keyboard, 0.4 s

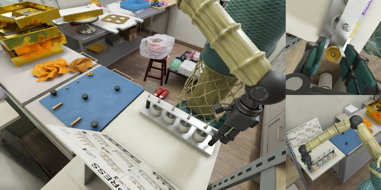R 324 446 255, 0 100 1, 46 -1 89, 40. Camera 567, 5 72 69, 100 -7 0

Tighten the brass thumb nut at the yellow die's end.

> q46
